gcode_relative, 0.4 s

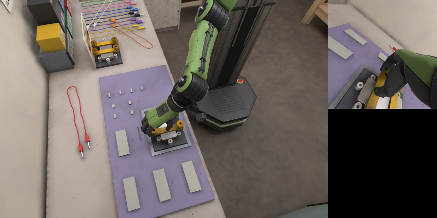R 500 -650 75, 0 -2 -100, 7 -100 1, 49, tips 15 16 124, 20 77 126, 5 84 126, -13 79 122. Base. Camera 789 -712 728, -49 13 -86, 25 97 1

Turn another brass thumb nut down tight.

G91 G1 X-3.9 Y-21.7 Z-0.1 A0.4 B0.0 C0.3 S45.2
M100 (index) 1.0 -0.2 0.0
M100 (middle) 0.0 0.2 0.0
M100 (ring) 0.0 1.0 0.3
